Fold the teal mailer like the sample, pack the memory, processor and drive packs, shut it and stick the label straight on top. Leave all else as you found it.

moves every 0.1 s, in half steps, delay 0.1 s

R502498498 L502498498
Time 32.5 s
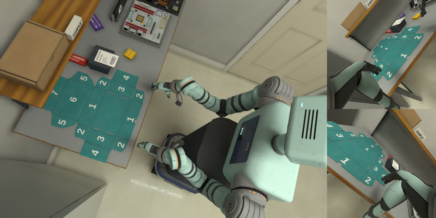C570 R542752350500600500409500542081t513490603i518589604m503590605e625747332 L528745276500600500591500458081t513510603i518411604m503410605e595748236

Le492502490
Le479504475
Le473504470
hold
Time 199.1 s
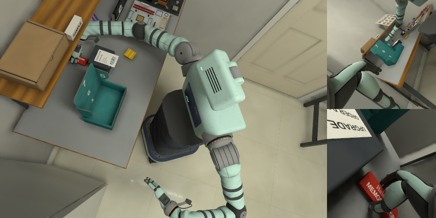C570 R427782405481598507466500406042t513511604i518565605m503566605e513733428 L533752235466589529559544433081t513511603i518411604m504411606e629744209

Rt501512499i500492499
Rt501513499i500491499m500495499
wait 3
R502480498
R501462494500504500500
R501460474500516500500
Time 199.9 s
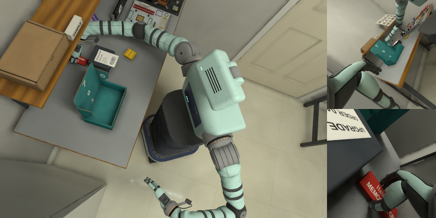C570 R427780405481598507466500406040t513512605i518564605m503565605e513733428 L533752235466589529559544433081t513511603i518411604m504411606e629744209

R502468451500528500500
R504476442500532502500
R502482439500534502500
R502484439498536500500
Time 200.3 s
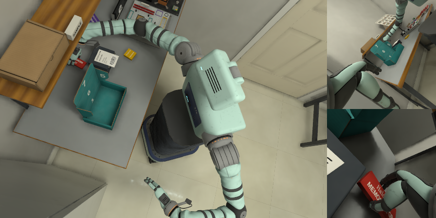C570 R427774396482598511450500414040t513512605i518564605m503565605e515730431 L533752235466589529559544433081t513511603i518411604m504411606e629744209

R502482441498536500500
R510478449500534500500
R522474460500534500500
R544466484498536500500
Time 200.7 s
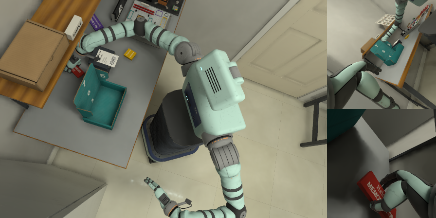C570 R428770383486598516426501433040t513512605i518564605m503565605e513728431 L533752235466589529559544433081t513511603i518411604m504411606e629744209

R566456507498536500500
R578452518498536500500
R580450520500536500500
R580450520500534498500
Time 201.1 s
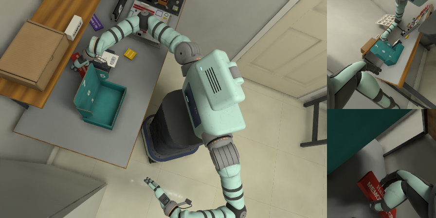C570 R440762383490598518412499453040t513512605i518564605m503565605e518722438 L533752235466589529559544433081t513511603i518411604m504411606e629744209

R580450520498536498500
R581452523498536498500
R581452523500536498500
R578454520500536498500
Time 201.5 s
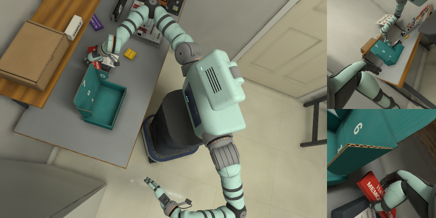C570 R458752388494598520402499478040t513512605i518564605m503565605e526710446 L533752235466589529559544433081t513511603i518411604m504411606e628744209

R573464513501536496500
R558492497501536496500
R539522479499536496500
R523544466498536498500
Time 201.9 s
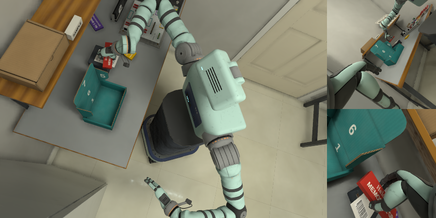C570 R474746390500598521400499505040t513512605i518564605m503565605e528700448 L533752235466589529559544433081t513511603i518411604m504411606e628744209

R516550462500534498500
R511530476502520498500
R506508491500506500500
hold
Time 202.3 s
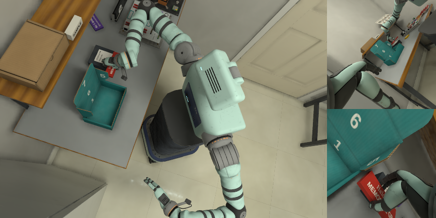C570 R477755383506598520404500527040t513512605i518564605m503565605e518710440 L532752234466590529559544433081t513511603i518411604m504411606e628744209

R504496503500500500500
hold
B499501500
B492505500
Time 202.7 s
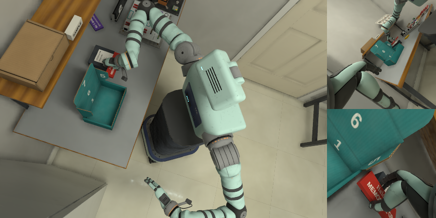C570 R478755383506598520404500528040t513512605i518564605m503565605e517710440 L533752235466589529559544433081t513511603i518411604m504411606e629744209

B480512500
B470519500
B467521500
B473516500
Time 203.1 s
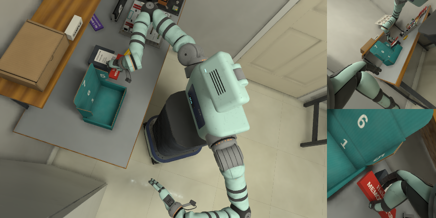C570 R485756381506598519404501528040t513512605i518564605m503565605e526709438 L540752232466590528559544432081t513511603i518411604m504411606e638744207

B486508500
hold
hold
hold
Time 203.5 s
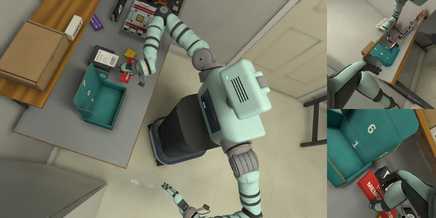C570 R496754377505598520404500528040t513512605i518564605m503565605e535710435 L552752229465589529559545433081t513511603i518411604m504411606e645744204

hold
hold
hold
hold
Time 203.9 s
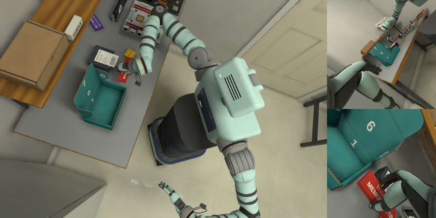C570 R494755378506598520404500528040t513512605i518564605m503565605e534710435 L550752229466589529559544433081t513511603i518411604m504411606e646744204

hold
hold
R495506462
R489512422
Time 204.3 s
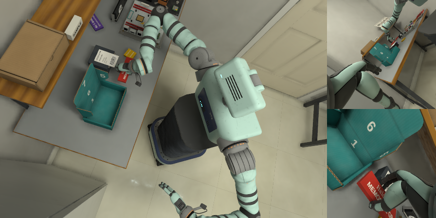C570 R494756378506598520404500528040t513512605i518564605m503565605e534710435 L549752229466590529559544433081t513511603i518411604m504411606e645744204

R480512408
R469510410e436510415
R458504418e447504420
R448498426e459514422
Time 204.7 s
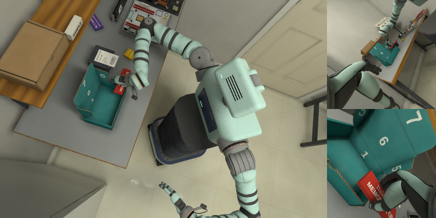C570 R489759359506598520404500528040t513512605i518564605m503565605e520715418 L550752229466589529559544433081t513511603i518411604m504411606e645744204

R445496430e467520424
R443496429e471522421
R441496427e478522420
R444496434e483520423
